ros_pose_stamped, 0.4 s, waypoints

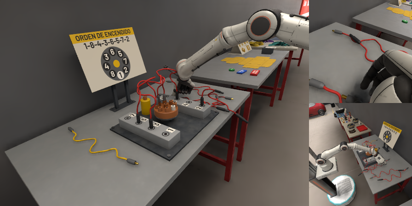R 896 -197 839, 40 7 -91, 14 -99 -1, 16, tips 25 41 155, 24 93 156, 9 62 105, -14 57 94, -31 55 85. Base. Camera 246 737 1328, 61 -67 -43, -76 -64 -7
pose: {position: {x: 0.8957, y: -0.1968, z: 0.8393}, orientation: {x: -0.976, y: -0.070, z: -0.206, w: 0.020}}
gripper: {position: 0.0156}
thumb: {thumb_x: 0.0247, thumb_y: 0.0406, thumb_z: 0.1546}
index: {index_x: 0.0242, index_y: 0.0934, index_z: 0.1564}
middle: {middle_x: 0.0088, middle_y: 0.0617, middle_z: 0.1049}
ring: {ring_x: -0.0140, ring_y: 0.0572, ring_z: 0.0936}
little: {little_x: -0.0306, little_y: 0.0552, little_z: 0.0848}
base: {forward: 0.0000, left: 0.0000, turn_left: 0.000}

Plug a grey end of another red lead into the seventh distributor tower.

pose: {position: {x: 0.9040, y: -0.1984, z: 0.8174}, orientation: {x: -0.976, y: -0.049, z: -0.214, w: 0.011}}
gripper: {position: 0.0154}
thumb: {thumb_x: 0.0247, thumb_y: 0.0402, thumb_z: 0.1545}
index: {index_x: 0.0236, index_y: 0.0944, index_z: 0.1568}
middle: {middle_x: 0.0087, middle_y: 0.0630, middle_z: 0.1039}
ring: {ring_x: -0.0140, ring_y: 0.0572, ring_z: 0.0937}
little: {little_x: -0.0303, little_y: 0.0552, little_z: 0.0848}
base: {forward: 0.0000, left: 0.0002, turn_left: 0.000}
